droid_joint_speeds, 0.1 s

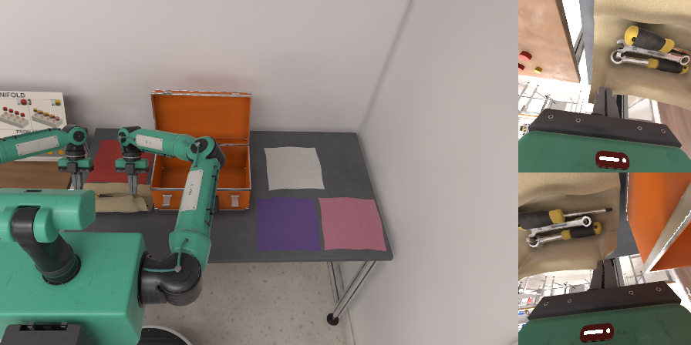R joints 94 9 -114 70 -48 90 -127, 551 -2 135, -59 1 -81, -1 -100 0, 2. L joints 90 33 -106 81 119 -99 46, 550 201 133, -60 0 -80, -1 -100 0, 1. Torso joints 710. Base. Camera -331 -364 1329, 64 -8 -77, -3 -100 8

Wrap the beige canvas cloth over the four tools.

[0.02, -0.01, 0.02, -0.05, 0.01, 0.06, -0.02, 0.96, 0.03, -0.02, 0.02, -0.05, 0.02, -0.05, -0.01, 1.00, 0.000, 0.000, 0.000, 0.00]
